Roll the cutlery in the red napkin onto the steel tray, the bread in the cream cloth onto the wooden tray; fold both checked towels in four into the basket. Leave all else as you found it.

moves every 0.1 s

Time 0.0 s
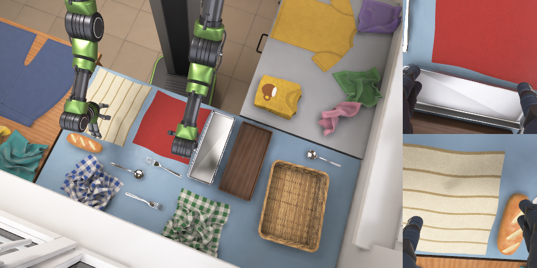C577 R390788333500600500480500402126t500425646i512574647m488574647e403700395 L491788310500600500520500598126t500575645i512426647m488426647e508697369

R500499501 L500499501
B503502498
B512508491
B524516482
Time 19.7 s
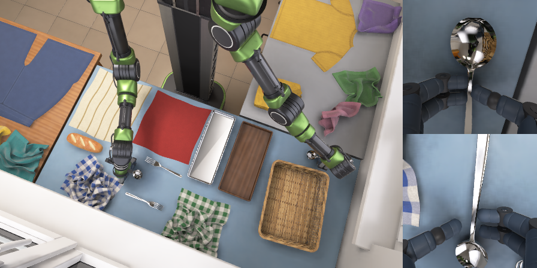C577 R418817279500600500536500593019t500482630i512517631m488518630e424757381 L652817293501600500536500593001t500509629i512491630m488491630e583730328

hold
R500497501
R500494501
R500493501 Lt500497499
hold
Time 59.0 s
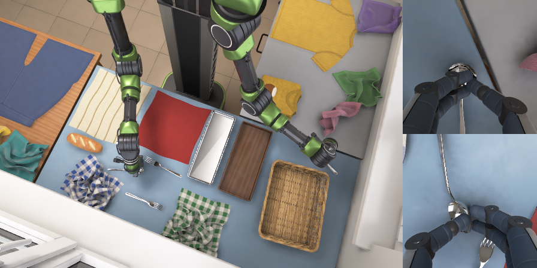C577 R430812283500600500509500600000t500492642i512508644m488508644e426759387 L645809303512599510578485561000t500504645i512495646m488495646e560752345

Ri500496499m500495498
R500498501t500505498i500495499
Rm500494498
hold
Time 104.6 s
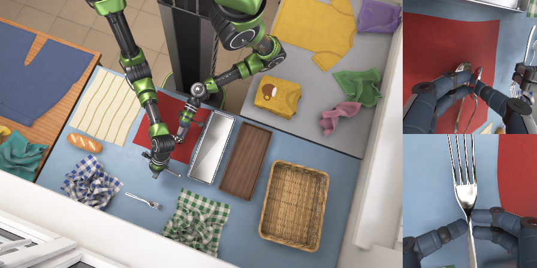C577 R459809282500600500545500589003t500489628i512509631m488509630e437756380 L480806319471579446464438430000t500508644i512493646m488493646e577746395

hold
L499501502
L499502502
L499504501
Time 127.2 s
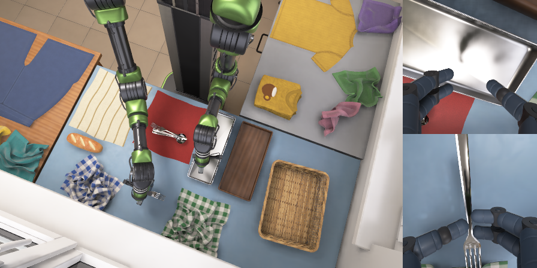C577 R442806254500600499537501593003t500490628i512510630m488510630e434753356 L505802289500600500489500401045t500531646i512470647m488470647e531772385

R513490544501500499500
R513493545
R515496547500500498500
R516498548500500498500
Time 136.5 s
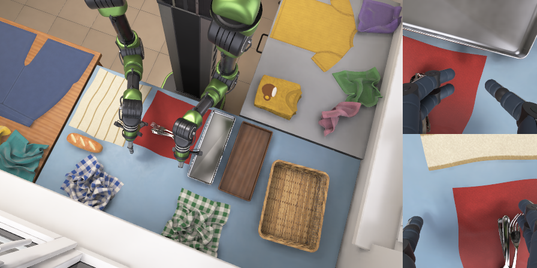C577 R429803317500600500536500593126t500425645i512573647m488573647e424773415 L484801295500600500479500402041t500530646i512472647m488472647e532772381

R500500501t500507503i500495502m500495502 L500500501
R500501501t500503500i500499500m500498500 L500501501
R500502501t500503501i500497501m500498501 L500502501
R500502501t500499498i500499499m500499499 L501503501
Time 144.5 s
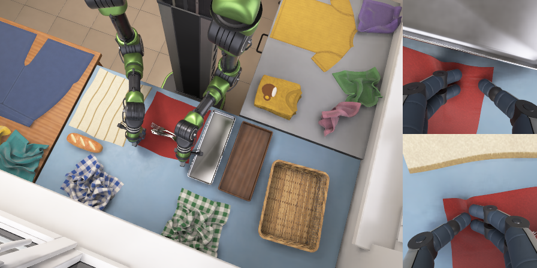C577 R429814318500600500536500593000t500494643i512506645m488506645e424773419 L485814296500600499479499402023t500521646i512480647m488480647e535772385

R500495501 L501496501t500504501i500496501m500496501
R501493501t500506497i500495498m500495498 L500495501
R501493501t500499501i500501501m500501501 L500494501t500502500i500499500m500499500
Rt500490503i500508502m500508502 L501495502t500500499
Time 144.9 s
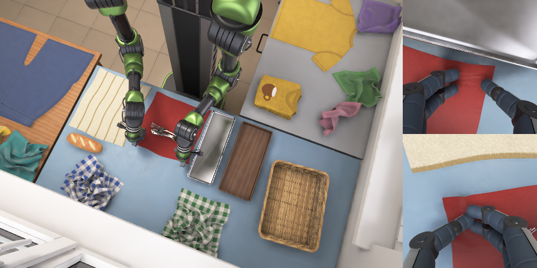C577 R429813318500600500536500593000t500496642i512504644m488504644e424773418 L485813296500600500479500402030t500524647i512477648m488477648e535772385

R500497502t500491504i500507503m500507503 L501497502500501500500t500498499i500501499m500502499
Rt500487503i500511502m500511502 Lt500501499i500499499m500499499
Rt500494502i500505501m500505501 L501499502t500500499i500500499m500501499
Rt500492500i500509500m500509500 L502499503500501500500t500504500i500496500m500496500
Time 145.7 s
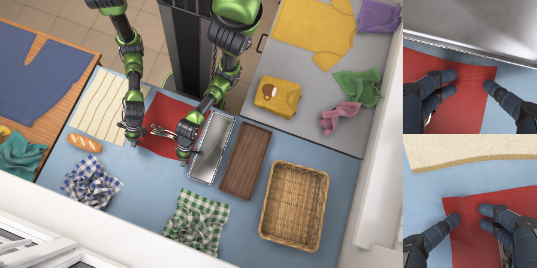C577 R429812318500600500536500593025t500478646i512520647m488520647e424773419 L486812297500600500477500403036t500527645i512474647m488474647e535772386

R500500502t500497500i500502500m500502500 L502500502500501500500t500501500i500499500m500499500
Rt500493500i500508500m500508500 L502500502500501500500t500505500i500495500m500495500
Rt500498500i500502500m500502500 Lt500501500i500499500m500499500
R501499502t500493500i500508500m500508500 L501499502500501500500t500505500i500494500m500494500
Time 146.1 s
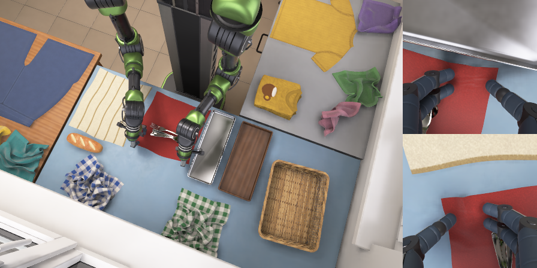C577 R429812319500600500536500593036t500473646i512526647m488526647e424773419 L487812297500600500477500403042t500530645i512471647m488471647e536772386

Rt500498500i500502500m500502500 L501499503t500501500i500499500m500499500
R500499502t500492500i500508500m500508500 L501499503500502500500t500505500i500494500m500494500
R500499502t500498500i500502500m500502500 L502500503t500501500i500499500m500499500
R500500502t500494500i500507500m500507500 Lt500505500i500495500m500495500
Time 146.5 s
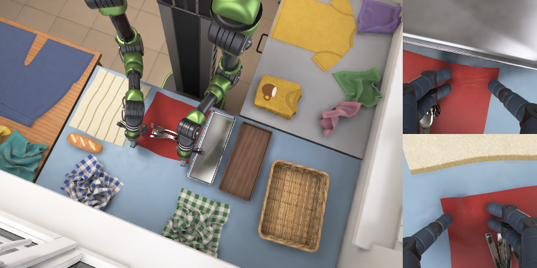C577 R429812319500600500536500593047t500467646i512531647m488531647e424773419 L487812298500600500475500403049t500534645i512467647m488468647e536771387

Rt500496500 L502501502
R500502502 L501502502
R500503501 L501504501
R500504501 L500504501
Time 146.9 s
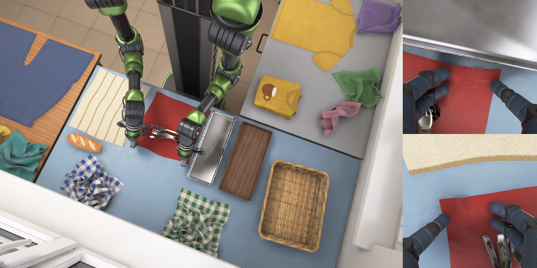C577 R429813319500600500536500593055t500463646i512536647m488536647e424773420 L487813298500600500475500403055t500537645i512464647m488465647e536771387

R500503501 L500504501
R500503501
hold
hold
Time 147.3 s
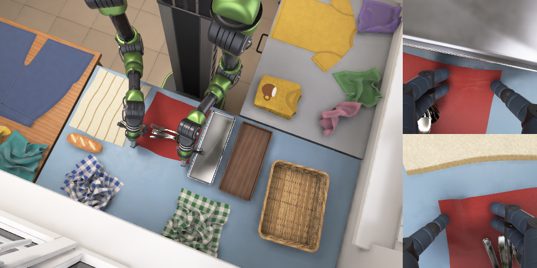C577 R429814319500600500536500593055t500463646i512536647m488536647e424773420 L487814298500600500475500403056t500537645i512464647m488464647e536771387

hold
hold
L500501501
R500501501 L500502501m500499500
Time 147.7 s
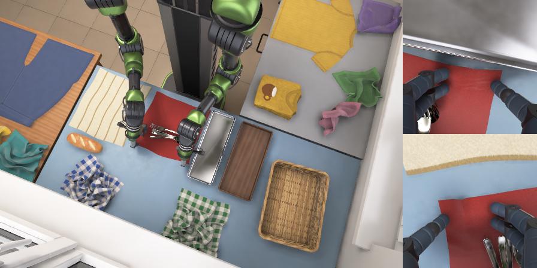C577 R429814319500600500536500593055t500463646i512536647m488536647e424773420 L487814298500600500475500403056t500537645i512464646m488465647e536771387

R500503501
R500505501 L500503501
hold
hold
R500504501
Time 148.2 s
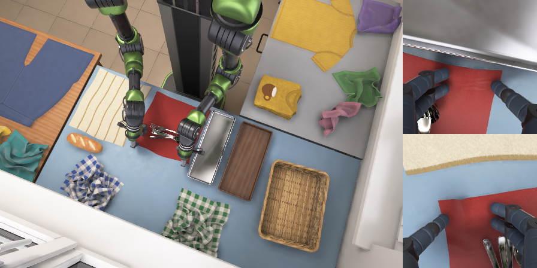C577 R429814319500600500536500593055t500463646i512536647m488536647e424772420 L487814298500600500475500403056t500537645i512464646m488465646e536771387

R500503501
Lm500498501
Rm500501500 Li500499501
Lt500500501
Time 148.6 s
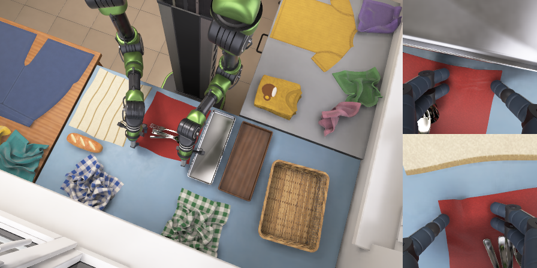C577 R429814319500600500536500593055t500463646i512536647m488536647e424773420 L487814298500600500475500403056t500537645i512464646m488465646e536771387

Rt500499500i500501500
hold
Lm500498500
hold
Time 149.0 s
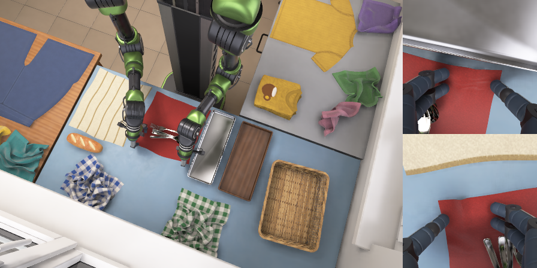C577 R429814319500600500536500593056t500463645i512536646m488536646e424773420 L487814298500600500475500403056t500537646i512464647m488464647e536771387

Li500499500
hold
hold
hold
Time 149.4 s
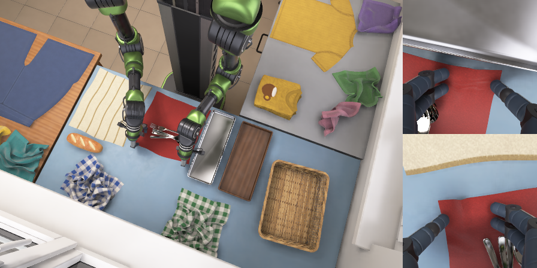C577 R429814319500600500536500593056t500463645i512536646m488536646e424773420 L487814298500600500475500403056t500537646i512464647m488463647e536771387

Ri500501501 Lt500500499
hold
Rt500501500 Lt500499499
Rt500504500i500497500m500497500 Lt500496500i500502500m500502500
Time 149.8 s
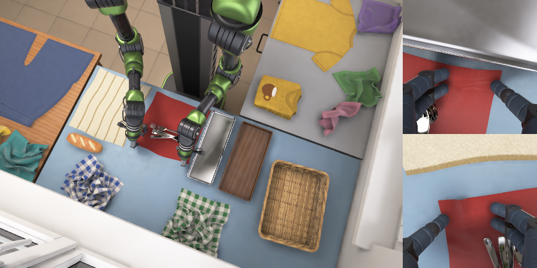C577 R429814319500600500536500593056t500463645i512536646m488536646e424773420 L487814298500600500475500403056t500537645i512464646m488464646e536771387

R501503502t500511498i500492499m500492499 L501503502t500490498i500507499m500507499
Rt500516496i500487498m500487498 Lt500484497i500512498m500512498
R501502503t500517496i500486498m500486498 L501503503500500500500t500484496i500514498m500514498
Rt500512497i500488498m500488498 Lt500487497i500513498m500513498
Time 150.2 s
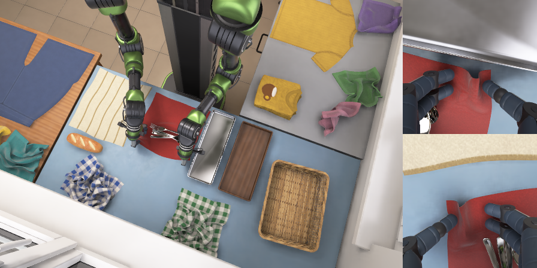C577 R430814320500600500536500593036t500475643i512528645m488528645e423773420 L487814298500600501475501403038t500526643i512471645m488471645e536771388

R501501502t500505500i500494500m500494500 L501501502t500494500i500507500m500507500
R501502502t500500501i500498500m500498500 L501501502t500500501i500502500
Rt500495503i500502502m500502502 L501502503t500505503i500498502m500499502
R501502503t500490503i500507502m500507502 Lt500510503i500493502m500494502
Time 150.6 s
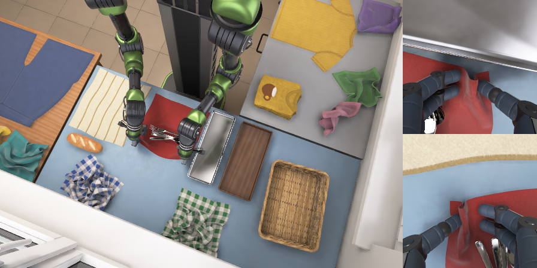C577 R430815320500600500536500593021t500482642i512520644m488520644e423772421 L488814299500600501475501403021t500518642i512480644m488479644e537771388

R501502503t500493503i500505502m500505502 L501502503t500508503i500495502m500495502
Rt500492502i500507502m500507502 L501503503t500509503i500494502m500493502
R501503503t500495502i500504502m500504502 L501504503t500506502i500496502m500496502
R501504503501500500500t500497501m500503501 L501504503t500504501i500498501m500498501
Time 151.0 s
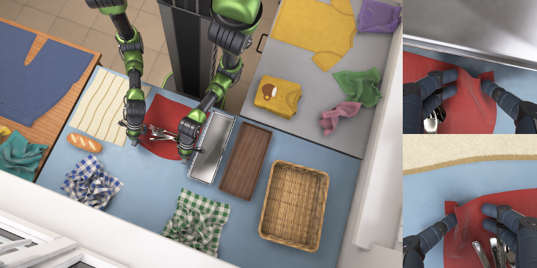C577 R430814321500600499536501593033t500474645i512524646m488524646e423772421 L488814300500600500475500403032t500525645i512476646m488475646e537771389

R501504504t500498501i500502501m500502501 Lt500502501i500498501
Rt500502500i500499500m500498500 L501503503t500498500i500501500m500501500
R501504504t500509498i500494499m500493499 Lt500491498i500506499m500506499
R501504504t500516495i500489497m500489497 L501503503t500485495i500510497m500510497
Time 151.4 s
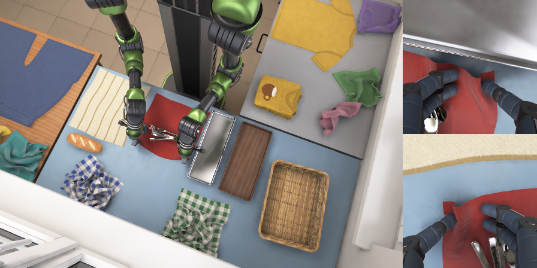C577 R430814321500600500536500593031t500475645i512523646m488523646e423772422 L488814300500600500475500403029t500524645i512477646m488477646e537771389

R501503504t500516495i500488497m500488497 L501503503t500485495i500511497m500511497
R501502503t500512496i500490497m500490497 L501502503t500489496i500510498m500509498
R501501503t500507498i500493499m500493499 L501502502t500493498i500507499m500507499
Rt500502501i500497500m500497500 L501501502t500497500i500504500m500504500
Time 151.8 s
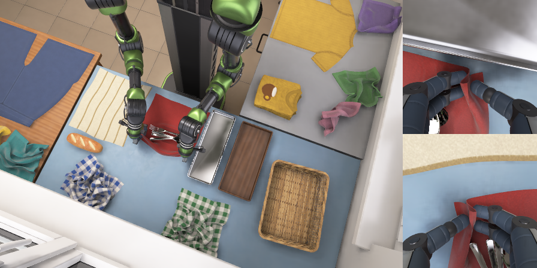C577 R430815322500600501536499593002t500491640i512511643m488511643e423772422 L488815301500600501475501403003t500508640i512489643m488488643e538771390

Rt500498503i500500502m500500502 Lt500501502i500500501m500501501
Rt500496503i500502502m500502502 Lt500504503i500498502m500498502
Rt500496503 Lt500505503i500497502m500497502
Rt500496502i500503502m500503502 Lt500504503i500496502
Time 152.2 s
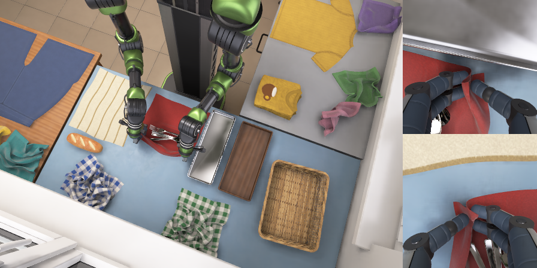C577 R431815322500600500536500593003t500490642i512510644m488510644e423772423 L488815301500600500475500403003t500509642i512490643m488490644e538771390

Rt500496502 Lt500504502i500496502m500497502
R500502501t500496502 Lt500504502i500496502m500496502
Rt500501500i500499500m500499500 Lt500500501i500500501m500500501
Rt500506498i500495499m500495499 L500503501t500494498i500505499m500505499
Rt500511495i500491497m500491497 Lt500489495i500508497m500508497
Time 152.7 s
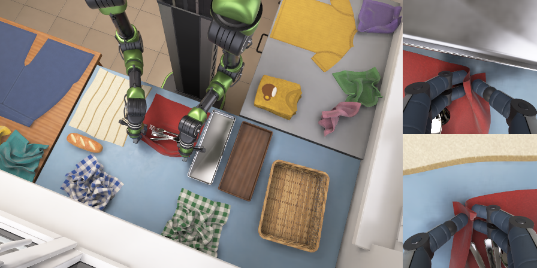C577 R431814322500600500536500593003t500490643i512510645m488510645e423772423 L488814301500600500475500403004t500510643i512489645m488489645e538771390

Li500508497m500508497
Rt500507497i500493498m500493498 Lt500493497i500506498m500506498
Rt500506498
hold
Rt500507498m500494498 Lm500505499
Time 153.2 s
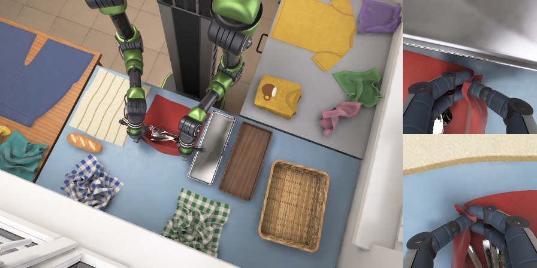C577 R431815323500600500536500593000t500495641i512506644m488506644e423772423 L488815301500600500475500403000t500505641i512493643m488493643e538771390

Rt500507497i500494498 Lt500494498
Ri500493498m500493498
Rt500507497 Li500505499
Ri500493497 Lt500493497i500506498m500506498
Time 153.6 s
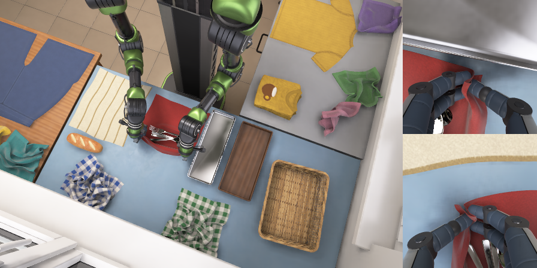C577 R431814323500600500536500593000t500495642i512506644m488506644e423772423 L488815301500600500475500403000t500505641i512493644m488493644e538771390

Rt500508497m500493497
Ri500492497
hold
Rm500492497
Rt500509496
R500501500 L501501500
R500500501 L501499501
R501498502 L501496502
R501495503 L501493503
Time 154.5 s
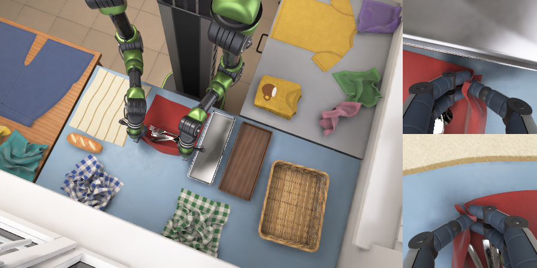C577 R431814323500600500536500593000t500495642i512506645m488506645e423772423 L488814301500600501475501403000t500505642i512493644m488493644e538771390

R501492504 L501490503m500507498
R501490504 L501488504i500507498
R502490505 L501488504
R502490504 L501488504t500492497
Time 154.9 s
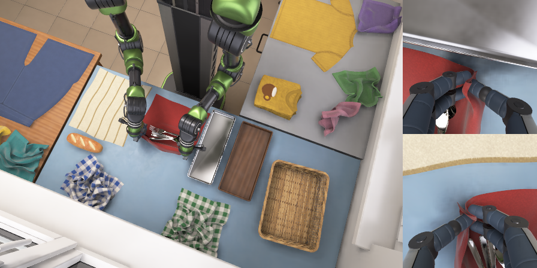C577 R431812324500600500536500593000t500495642i512506645m488506645e423772423 L489811302500600501475501403000t500505642i512494644m488493644e538771391

R502490504 L501488503m500507497
R501490504 L502488504i500507497
R501491504 L501489503t500491496m500508497
R501492504 L501491503i500508497
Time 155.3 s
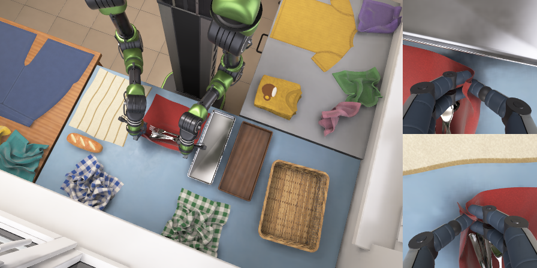C577 R431809325500600500536500593000t500495642i512506645m488506645e423772424 L489808303500600500475500403000t500505642i512493645m488493645e539771391

L501494502
hold
L500498501
R500499501
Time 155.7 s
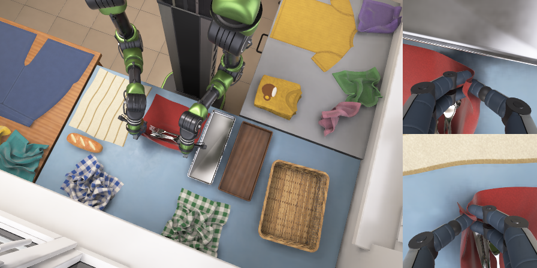C577 R432808325500600500536500593000t500495642i512506645m488506645e423772424 L489806303500600501475501403000t500505642i512494645m488493645e539771391

L500499501
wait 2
R501499501 L501499501
R501499502 L501498503
R502498505 L502497505
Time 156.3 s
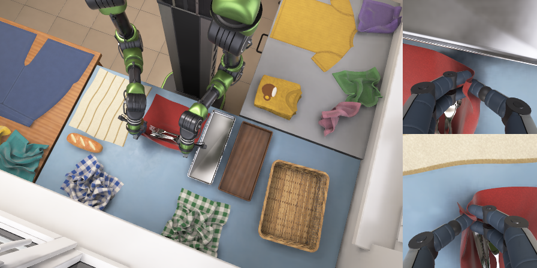C577 R432807325500600500536500593000t500495642i512506645m488506645e422772424 L489806304500600501475501403000t500505642i512494645m488493645e539770391

R502497508 L503496508
R503496511 L505495511
R504495513 L506494514
R505495514 L507494516
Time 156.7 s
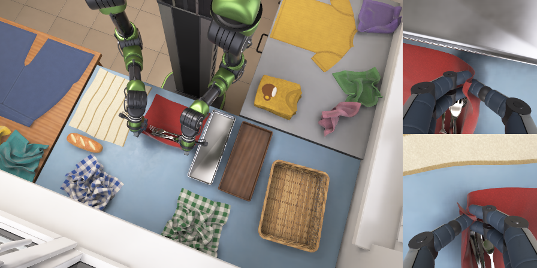C577 R433807328500600500536500593000t500495642i512506645m488506645e422772426 L490805306500600500475500403000t500505642i512494645m488493645e540770393

R505495515 L507494516
R505496515 L506496516
R505498515 L506497516
R506499514 L506499515
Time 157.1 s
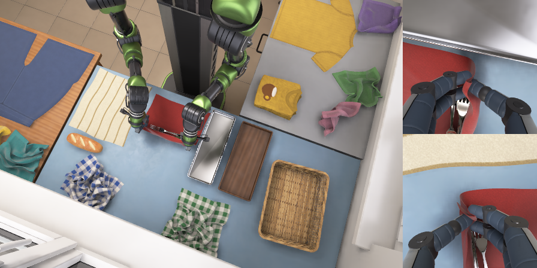C577 R434805332500600500536500593000t500495642i512506645m488506645e420771430 L492803311500600500475500403000t500505642i512494645m488493645e544768397

R505501514 L506501515
R505501514 L506502514
R505502514 L505503514
R505502514 L505503514
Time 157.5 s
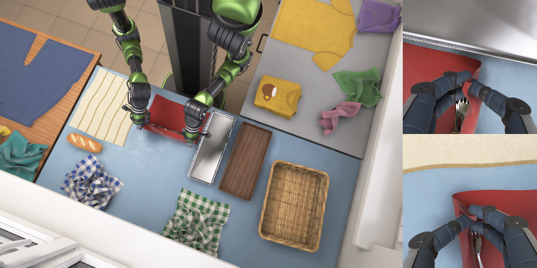C577 R436806337500600500536500593000t500495642i512506645m488506645e419770433 L494804315500600500475500403000t500505642i512494645m488493645e547767401

R505503514 L505503515
R505502513 L505503514
R505502513 L505503513
R504501510 L504502510
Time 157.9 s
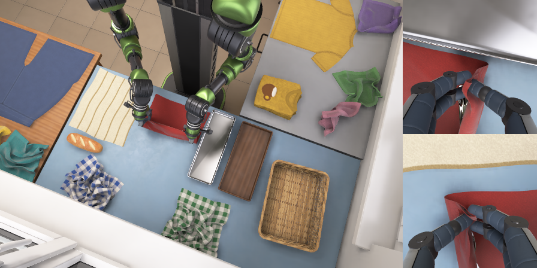C577 R438807341500600500536500593000t500495642i512506645m488506645e417769437 L496805320500600500475500403000t500505642i512494645m488494645e551765404

R503501508 L503501508
hold
hold
hold
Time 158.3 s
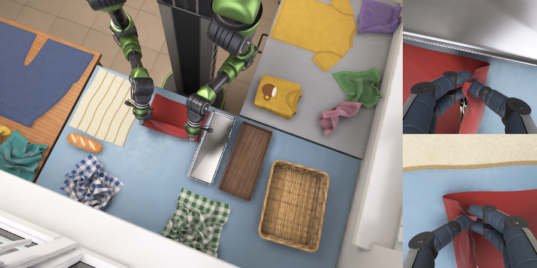C577 R438807343500600500536500593000t500495642i512506645m488506645e416769438 L496805322500600500475501403000t500505642i512494645m488494645e552764406

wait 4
R501500500
hold
hold
hold
L500500501
R500501501 L501501502
R500502502 L501503503
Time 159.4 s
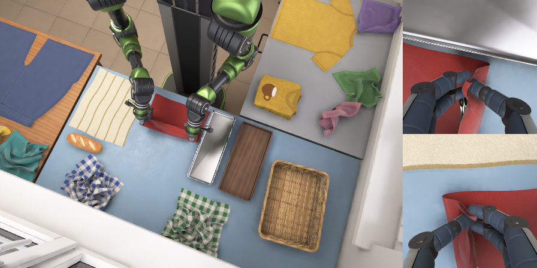C577 R438807342500600500536500593000t500495642i512506645m488506645e415769438 L496805322500600500475501403000t500505642i512494645m488494645e553763406

R501503504 L502504504
R501504506 L502506505
R502505506 L502507506
R502505506t500508497m500493497 L503507507t500492496i500507497m500507497
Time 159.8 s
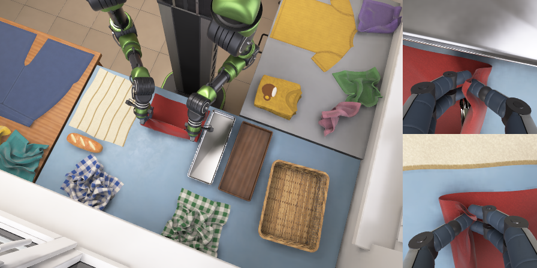C577 R439808344500600500535500593000t500495642i512506645m488506645e415769439 L497807323500600500475500403000t500505642i512494645m488494645e554763407

R502504506t500505498i500494498m500495498 L503506507t500494498i500505498m500505498
R501503506t500504498i500495498 L502505506t500495498
R501502506t500501499i500498499m500498499 L502503505t500498499i500502499m500502499
R501501505t500495502i500503501m500504501 L502501505t500505502i500497501m500497501
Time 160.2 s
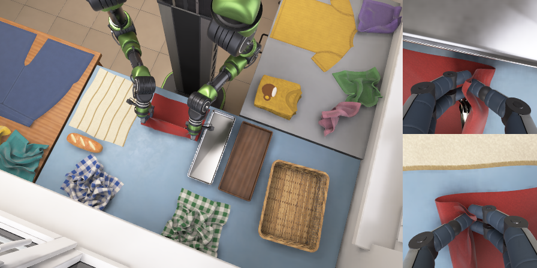C577 R439809345500600500536500593000t500495643i512506645m488506645e413768440 L498809325500600500475500403000t500505643i512493645m488493645e556761408

R502500504t500490503i500509502m500509502 L502500505t500510502i500492501m500492501
R502500504t500490503i500508501 L501499504t500510503i500492502
R502499504t500489502i500510501m500510501 L501499504t500511502i500490501m500490501
R501499504t500496500i500504500m500504500 L501499504t500505501i500495501m500495501
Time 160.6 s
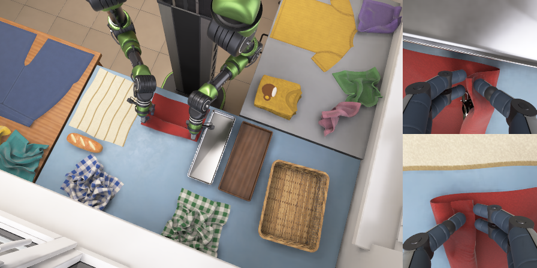C577 R440809347500600500536500593013t500484646i512514647m488514647e413768441 L498809326500600500475500403012t500515645i512486647m488486646e557761409

R501499504t500493500i500507500m500507500 L501499504t500507500i500493500m500493500
R501500504t500497500i500504500m500503500 L501499504t500503500i500497500m500497500
R501500504t500493500i500507500m500507500 L502499504t500506500i500494500m500494500
R502499504t500497500i500504500m500504500 L502500504t500503500i500497500m500496500
